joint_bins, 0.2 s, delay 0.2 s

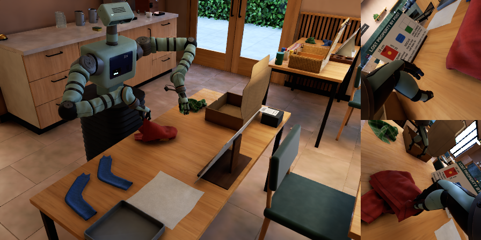R joints 44 62 -52 137 65 -75 59, 373 -123 158, 1 0 -100, 72 69 1, 0, tips 11 34 106, 18 42 105, 4 43 106. L joints 85 64 -102 124 47 -55 97, 449 142 132, 0 0 -100, -91 41 0, 43, tips 13 -12 104, 18 -67 105, 3 -67 105. Torso joints 253. Base. Camera 1300 -1157 968, -48 72 -50, 82 57 2

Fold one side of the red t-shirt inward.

148 121 129 120 143 111 147 1 128 128 128 128 128 128 128 128 128 128 128 128 128 128 128 128 136 128 128 128 128 128 128 128 128 128 128 128 128 128
